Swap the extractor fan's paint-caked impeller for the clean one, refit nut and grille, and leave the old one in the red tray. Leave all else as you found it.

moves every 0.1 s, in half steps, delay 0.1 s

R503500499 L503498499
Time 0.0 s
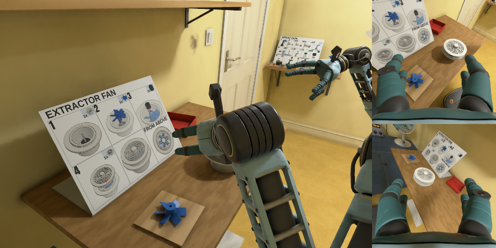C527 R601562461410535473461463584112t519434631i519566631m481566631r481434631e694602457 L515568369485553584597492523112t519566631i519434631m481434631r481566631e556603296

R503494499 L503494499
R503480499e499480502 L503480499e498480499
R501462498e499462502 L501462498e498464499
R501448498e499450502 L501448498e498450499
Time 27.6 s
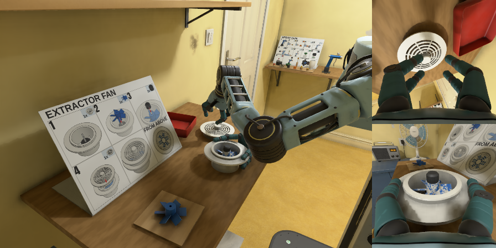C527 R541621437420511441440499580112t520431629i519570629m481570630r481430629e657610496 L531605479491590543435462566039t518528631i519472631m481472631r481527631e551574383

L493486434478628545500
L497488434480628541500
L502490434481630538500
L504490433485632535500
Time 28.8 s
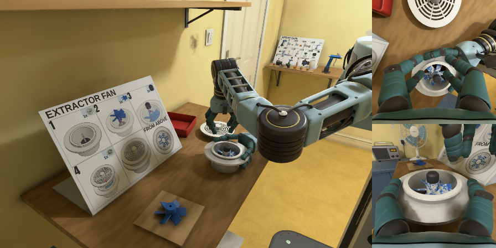C527 R541621437420511441440499580112t520431629i519570629m481570630r481430629e657610496 L535601446509597521599493491039t518528631i519472631m481472631r481527631e552561363

L537516452502636510500
L531518464502610505500
L519514480501568503500
L508506493
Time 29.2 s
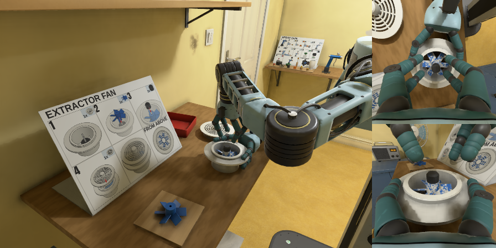C527 R541621437420511441440499580112t520431629i519570629m481570630r481430629e657610496 L541603437515598512564500424039t518528631i519472631m481472631r481527631e554559358

hold
hold
hold
L502518501t500496500i500504500m500504500r500496500
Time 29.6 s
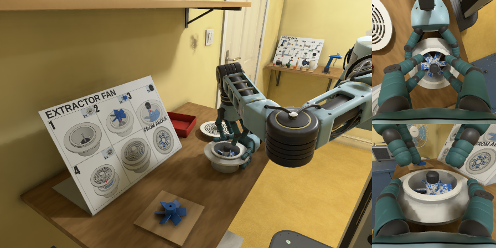C527 R541621437420511441440499580112t520431629i519570629m481570630r481430629e657610496 L542604436516598510554500416039t518528631i519472631m481472631r481527631e554559358

L502536501t500491498i500514497m500514497r500486497
L502544501t500497500i500504500m500504500r500497500
L500538500t500489497i500517495m500517494r500483494
L500524500t500502501i500496501m500496501r500504501
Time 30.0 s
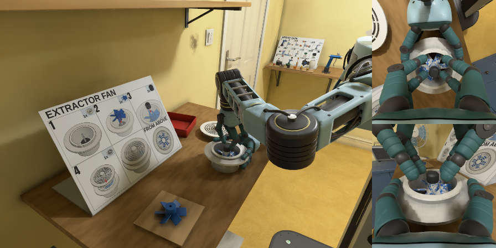C527 R541621437420511441440499580112t520431629i519570629m481570630r481430629e657610496 L542609436516598510554500416026t518522630i519480630m481480630r481520630e554561358

hold
Lm500492502r500507502
Lm500496501r500504501
Lr500501500
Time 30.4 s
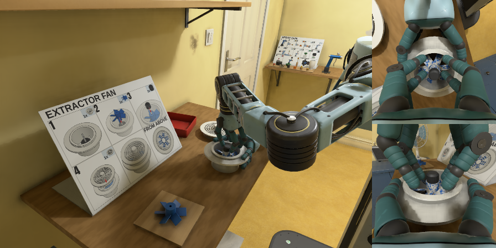C527 R541621437420511441440499580112t520431629i519570629m481570630r481430629e657610496 L542612436516598510554500416031t518523631i519477631m481476631r481524631e555562358

hold
Lt500496500i500504500m500511500r500489500
L502500501m500519493r500481493
Li500503500m500519493r500481493
Lm500519492r500493500
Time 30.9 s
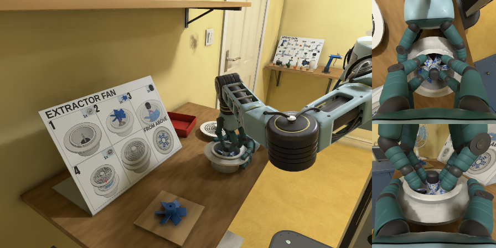C527 R541621437420511441440499580112t520431629i519570629m481570630r481430629e657610496 L542612436516598510554500416024t518520631i519480631m481483630r481517630e555562358

Lm500519492r500481492
hold
Lm500517492
Lm500518492
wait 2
L495498506500452500500
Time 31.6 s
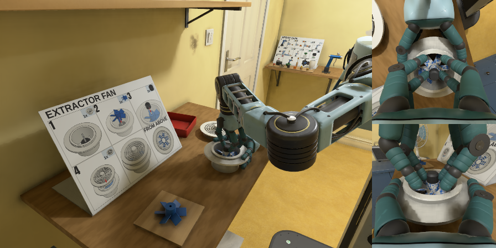C527 R541621437420511441440499580112t520431629i519570629m481570630r481430629e657610496 L542612436516598510554500416023t518519631i519480631m481483630r481517631e555562358

L490498511500404500500
L486498511500370500500
L484498510500360500500
L482498505500358500500
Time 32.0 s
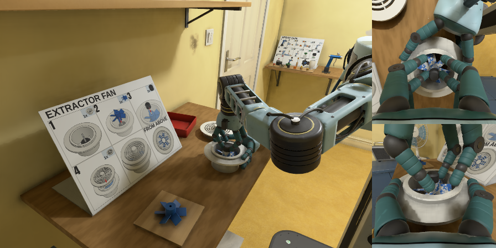C527 R541621437420511441440499580112t520431629i519570629m481570630r481430629e657610496 L540612438509598517590499457023t518519631i519480631m481483630r481517630e556561356

L481498502502358501500
L484498496499358502500
L485498495499358502500
L487498491500358500500
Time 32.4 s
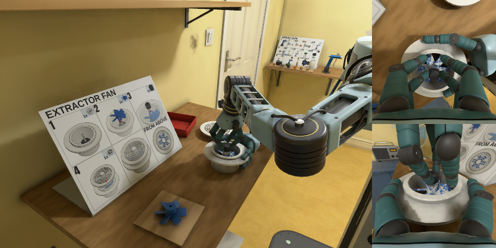C527 R541621437420511441440499580112t520431629i519570629m481570630r481430629e657610496 L536612438493598517592500540023t518519631i519480631m481483630r481517630e557562354

L488498488500356500500
L494498486500356500500
L497498483499356502500
L502498483499358502500
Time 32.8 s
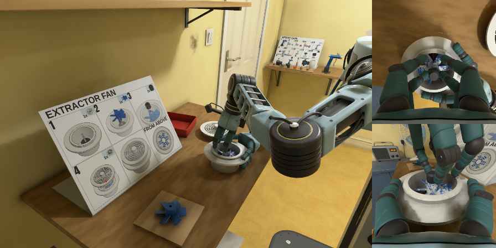C527 R541621437420511441440499580112t520431629i519570629m481570630r481430629e657610496 L534612435482598506530499595023t518519631i519480631m481483630r481516630e556564356

L504498482497358501500
L510498485498356499500e489520535
L513498487498356499500e483498530
L516498490498356499500e478476522
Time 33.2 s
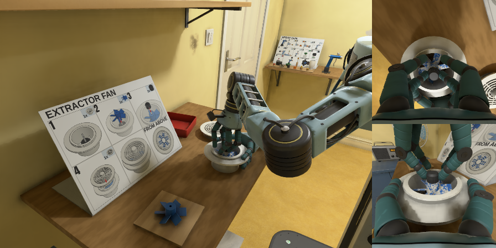C527 R541621437420511441440499580112t520431629i519570629m481570630r481430629e657610496 L534612431484598491447499585023t518519631i519480631m481483630r481516630e555568361

L519498494498358499500e478466518
L520498496498358499500e482468513
L521498499498358499500e488480510
L521498503498356499500e496494504
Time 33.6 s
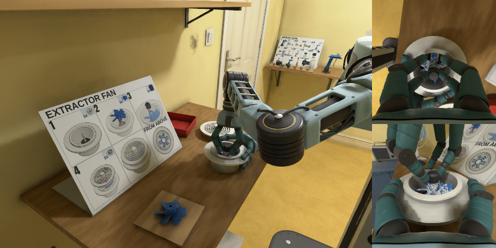C527 R541621437420511441440499580112t520432630i519570629m481570630r481430629e657610496 L537612429496598482401499516023t518519631i519480631m481483630r481516630e552564365

L521498506499356497500
L519498512501356498500
L517498515500358500500
L513498518500358500500
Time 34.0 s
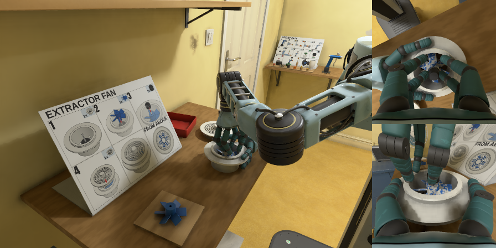C527 R541621437420511441440499580112t520432630i519571629m481570630r481430629e657610496 L541612430512598485424500435023t518519631i519480631m481483630r481516630e552563365

L509498518501364498500
L506498514501404498500
L503498508501450498500
hold
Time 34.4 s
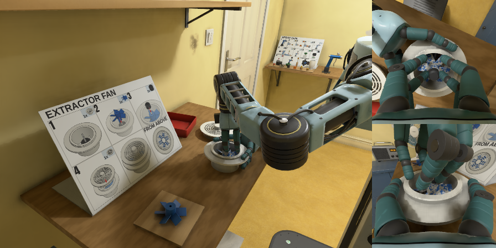C527 R541621437420511441440499580112t520432630i519571629m481570630r481430629e657610496 L543612433519598497484500401023t518519631i519480631m481483630r481517630e553565362

hold
L502498501
hold
Lm500510496r500491496
Lm500501500r500501500
Lt500502500i500498500m500498500r500502500
Lt500505500i500495500m500496500r500503500
Lt500505500m500496500r500503500
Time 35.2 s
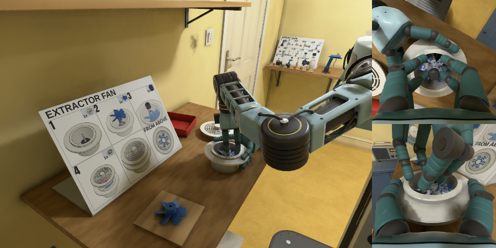C527 R541621437420511441440499580112t520432630i519571629m481570630r481430629e657610496 L543612433519598498488500401024t518520631i519480631m481482630r481519630e553565362

Lr500503500
Lt500502500m500496500r500504500
Li500499500
L499500497500526500500m500497500r500503500
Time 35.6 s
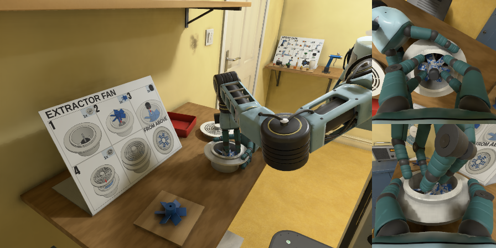C527 R541621437420511441440499580112t520432630i519571629m481570630r481430629e657610496 L543611433519598498488500401034t518525631i519475631m481477630r481523630e553565362

L497500492500570500500
L495500487500612500500m500498501r500501501
L492498485500634500500
L488498488499640502500
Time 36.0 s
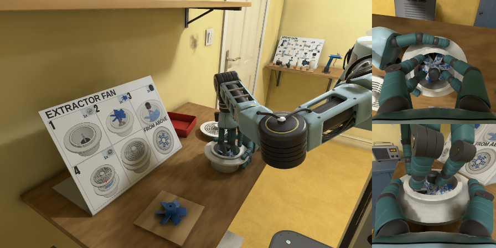C527 R541621437420511441440499580112t520432630i519571629m481570630r481430629e657610496 L542612432516598490446501416034t518525631i519475631m481475631r481525631e553564363

L485498490499642502500
L483500494499642502500
L484500496500644500500
L484500501498642499500
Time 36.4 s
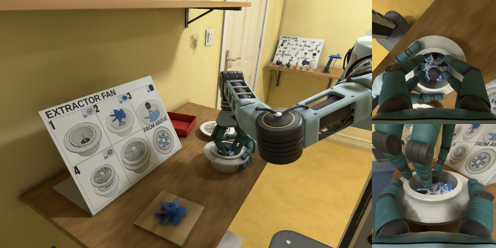C527 R541621437420511441440499580112t520432630i519571629m481570630r481430629e657610496 L539612430503598482401500485034t518525631i519475631m481474631r481525631e551563365

L484500505500642500500
L485498508500642500500
L486498511500644500500e504478478
L488498514499642502500e505478476
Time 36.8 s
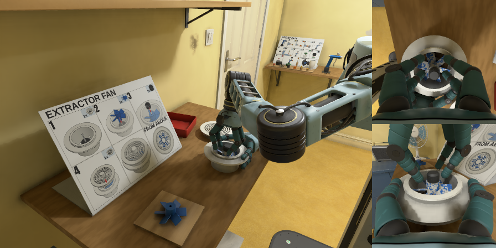C527 R541621437420511441440499580112t520432630i519571629m481570630r481430629e657610496 L536612431488598486424500565034t518525631i519475631m481474631r481525631e551561363

L492500516502642501500e510478471
L497500519502642501500
L502500519502644501500
L504500520502642501500
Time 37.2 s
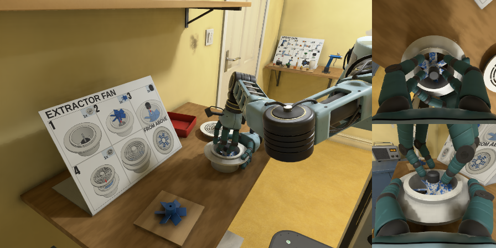C527 R541621437420511441440499580112t520432630i519571629m481570630r481430629e657610496 L534612434481598500500500600034t518525631i519475631m481474631r481525631e553557359

L507498517500642500500
L512498517500642500500
L516498512500642500500
L518500509503642499500
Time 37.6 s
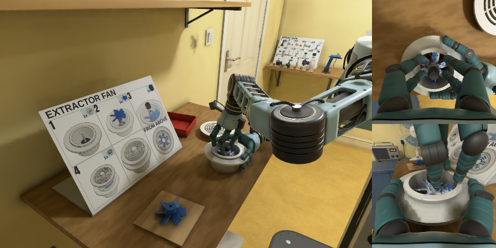C527 R541621437420511441440499580112t520432630i519571629m481570630r481430629e657610496 L536612437487598514575501566034t518525631i519475631m481474631r481525631e555555355

L520500505503642499500
L519500503501644498500
L521498499500644500500
L518498495500644500500e489500517
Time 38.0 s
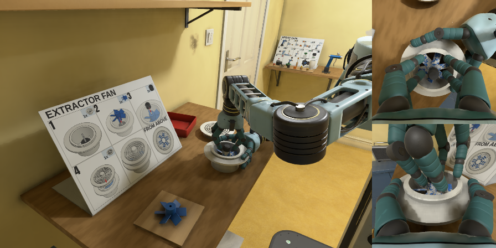C527 R541621437420511441440499580112t520432630i519571629m481570630r481430629e657610496 L539612438503598519599500486034t518525631i519475631m481474631r481525631e555555354

L516500490501642498500e488496516
L513500491501616498500
L509500495501572498500
hold
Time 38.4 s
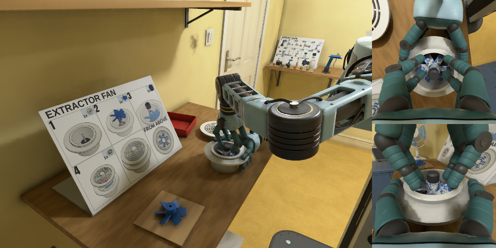C527 R541621437420511441440499580112t520432630i519571629m481570630r481430629e657610496 L542612437516598512561500420034t518525631i519475631m481474631r481525631e554555356

hold
hold
hold
Lt500494500i500505500m500508500r500492500
Lm500516497r500482496
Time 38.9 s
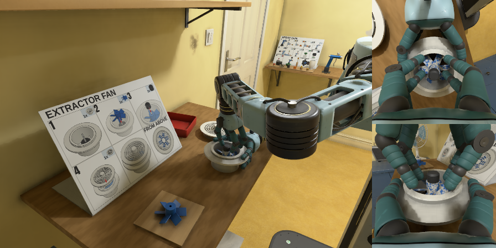C527 R541621437420511441440499580112t520432630i519571629m481570630r481430629e657610496 L542612436517598510554500416034t518525631i519475631m481474631r481525631e553555357

Li500505500m500520494r500480494
Lm500519492r500486495
Lm500519492r500484495
Lr500482493
L501498498
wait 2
L496498504499452502500
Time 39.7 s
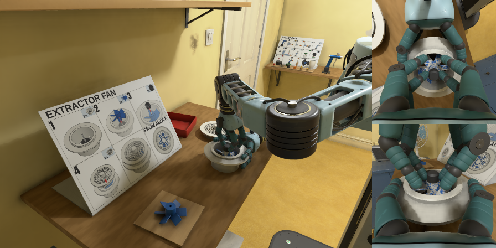C527 R541621437420511441440499580112t520432630i519570629m481570630r481430629e657610496 L542612436517598510554500416023t518519631i519480631m481483630r481516631e553555357

L491498509499404502500
L487498509499370502500
L483498507500360500500
L482498505500358500500
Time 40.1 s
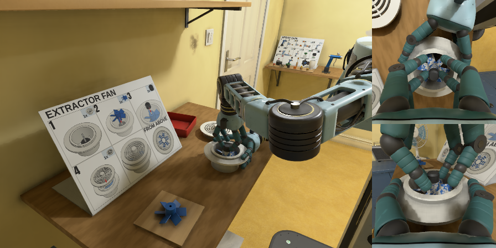C527 R541621437420511441440499580112t520432630i519570629m481570630r481430629e657610496 L541612438510598516585500447023t518519631i519481631m481483630r481516631e554555355

L482498500502356501500
L482498496502356501500
L484498492500356500500
L487498487500356500500
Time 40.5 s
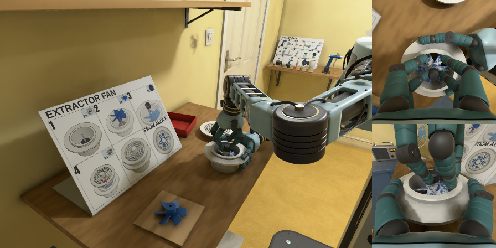C527 R541621437420511441440499580112t520432630i519570629m481570630r481430629e657610496 L536612438493598518592499539023t518519631i519481631m481483630r481516631e555555354

L489498486499356502500e490504515
L494498481499356502500
L498498481497356501500
L503498481497358501500
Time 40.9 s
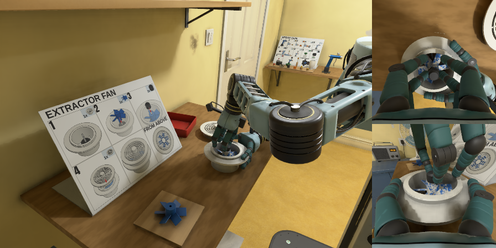C527 R541621437420511441440499580112t520432630i519570629m481570630r481430629e657610496 L534612436483598508540499592023t518519631i519481631m481483630r481516631e554556356

L505498480497358501500
L509498482500356500500
L514498485500356500500
L517498488498356499500
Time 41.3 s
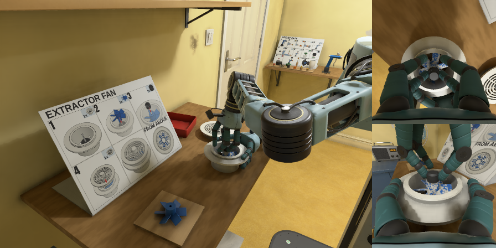C527 R541621437420511441440499580112t520432630i519570629m481570630r481430629e657610496 L534612432483598492457499590023t518519631i519481631m481483630r481516631e552559360

L521498490498358499500
L521498495498356499500e494510521
L522498500498356499500
L522498504498356499500
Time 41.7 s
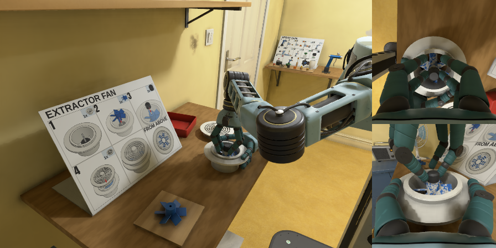C527 R541621437420511441440499580112t520432630i519570629m481570630r481430629e657610496 L537612429495598482404500526023t518519631i519481631m481483630r481516631e551561364

L521498508498358499500
L519498512498358499500
L517498515500358500500
L513498518500356500500
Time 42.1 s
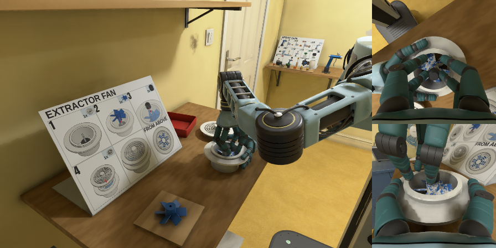C527 R541621437420511441440499580112t520432630i519571629m481570630r481430629e657610496 L541611430510598484417499444023t518519631i519481631m481483630r481516631e552563365

L509498518501364498500
L505498513501404498500
L503498508
hold
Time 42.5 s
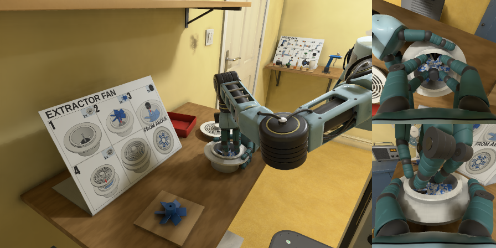C527 R541621437420511441440499580112t520432630i519571629m481570630r481430629e657610496 L543611433519598496481499402023t518519631i519481631m481483630r481516631e553565362

hold
hold
Lm500514495r500486495
L500498500500508500500m500505498r500495498
L498498495500546500500t500501500i500499500m500499500r500501500
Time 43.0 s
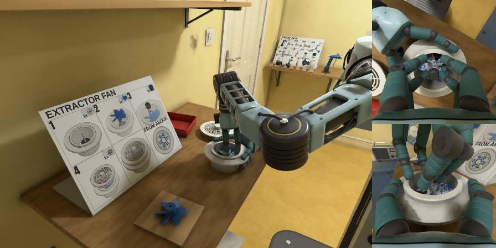C527 R541621437420511441440499580112t520432630i519571629m481570630r481430629e657610496 L543611433519598497487500401023t518519631i519481631m481483630r481517631e553565362

L496500489500592500500t500504500i500496500m500497500r500503500
L494500486502626501500t500506500i500494500m500495500r500505500
L491500487500640500500m500494500r500508500
L487498489500642500500
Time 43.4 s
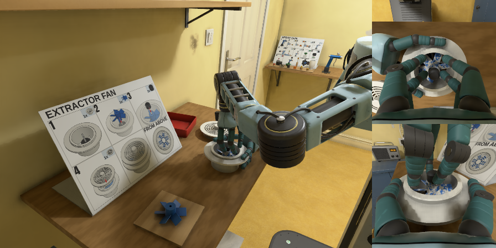C527 R541621437420511441440499580112t520432630i519571629m481570630r481430629e657610496 L542611431515598489438500422031t518524631i519477631m481479631r481521631e552564364

L484498492499642502500r500503500
L482498496499642502500
L483500498500642500500
L483500503500642500500e498480490
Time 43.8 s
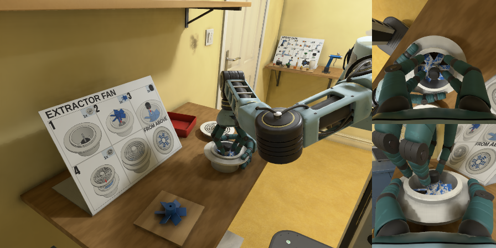C527 R541621437420511441440499580112t520432630i519571629m481570630r481430629e657610496 L538611430501598481400500496035t518526631i519475631m481475631r481526631e551563365

L484500505500642500500
L486500511500642500500
L488500514500644500500
L492498516502644501500
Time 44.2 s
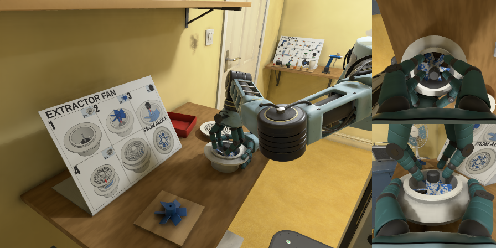C527 R541621437420511441440499580112t520432630i519571629m481570630r481430629e657610496 L535611431487598487431500573035t518526631i519475631m481475631r481526631e551560363

L494498517502642501500
L498498517502642501500
L502500519502642501500
L506500519500642500500
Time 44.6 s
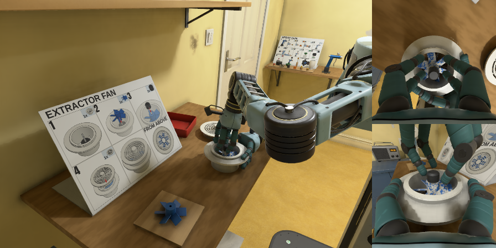C527 R541621437420511441440499580112t520432630i519571629m481570630r481430629e657610496 L534611434481598502510500599035t518526631i519475631m481475631r481526631e553557358

L512500517500642500500
L513500513502642501500
L516500512502644501500e506488487
L518498509503644499500e503490495
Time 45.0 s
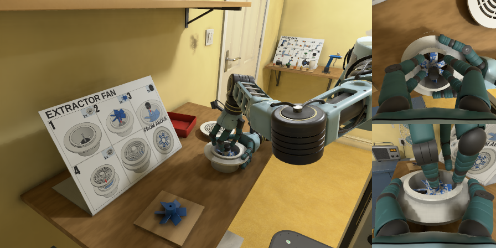C527 R541621437420511441440499580112t520432630i519571629m481570630r481430629e657610496 L536611438491598516588500548035t518526631i519475631m481475631r481526631e555555354

L520498505501642498500e498492499
L520498501501642498500
L520500496502642501500
L517500493502644501500
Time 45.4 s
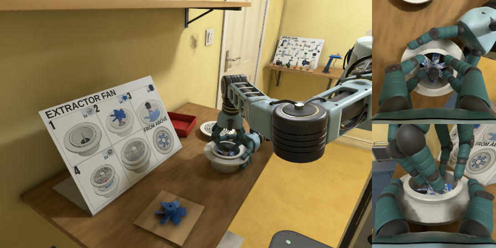C527 R541621437420511441440499580112t520432630i519571629m481570630r481430629e657610496 L539611438505598518597500475035t518526631i519475631m481475631r481526631e555554354

L516500490500636500500
L511498492500596500500
hold
L503500499500516500500
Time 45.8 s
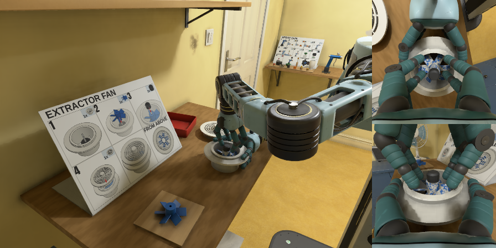C527 R541621437420511441440499580112t520432630i519570629m481570630r481430629e657610496 L542611437515598511557500418035t518526631i519475631m481475631r481526631e553555357

L503500499
hold
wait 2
Lt500494500i500506500m500508500r500493499
Lm500516497r500483497
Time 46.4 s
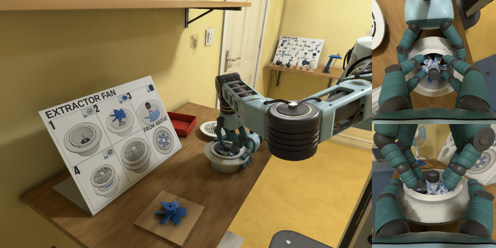C527 R541621437420511441440499580112t520432630i519570629m481570630r481430629e657610496 L542611436516598511554500416035t518525631i519475631m481475631r481525631e553555357

Lm500519493r500480493
Lm500508498r500481493
Lm500513498r500481492
Lm500519492
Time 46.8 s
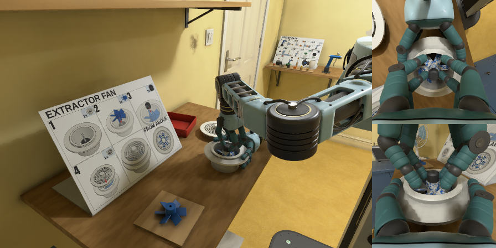C527 R541621437420511441440499580112t520432630i519570629m481570630r481430629e657610496 L542611436516598511554500416023t518520631i519480631m481482630r481516630e553555357

Lr500482492
hold
hold
L496498504498452499500m500518492
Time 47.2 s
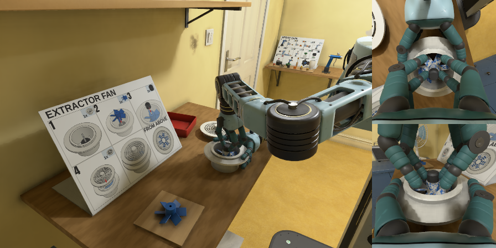C527 R541621437420511441440499580112t520432630i519571629m481570630r481430629e657610496 L542611436516598511554500416023t518520631i519480631m481483630r481516630e553555357

L491498509498404499500
L486498511500370500500
L485498508500360500500
L482498505500358500500e507492486
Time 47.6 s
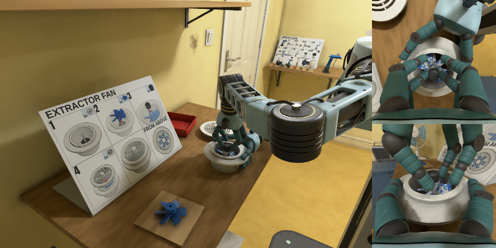C527 R541621437420511441440499580112t520432630i519570629m481570630r481430629e657610496 L540611438509598517590500456023t518520631i519480631m481483630r481516630e554555355

L482498500500358500500
L482498496500356500500
L484498492499356502500
L486498488499356502500
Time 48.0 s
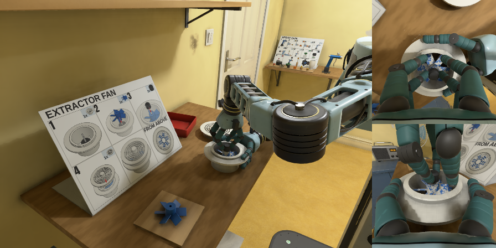C527 R541621437420511441440499580112t520432630i519570629m481570630r481430629e657610496 L536611438493598517592499540023t518520631i519480631m481483630r481516630e555554354

L489498486499358502500
L493498483499358502500
L496498480499356502500
L501498480500356500500e487510527
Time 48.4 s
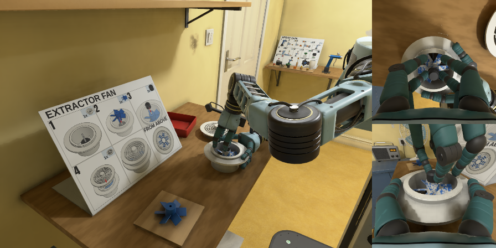C527 R541621437420511441440499580112t520432630i519570629m481570630r481430629e657610496 L534611435482598506530500595023t518520631i519480631m481483630r481516630e554556356

L505498480500356500500e487510531
L511498483498358499500e487512531
L514498485497358501500e488512530
L518498487497358501500e490516529
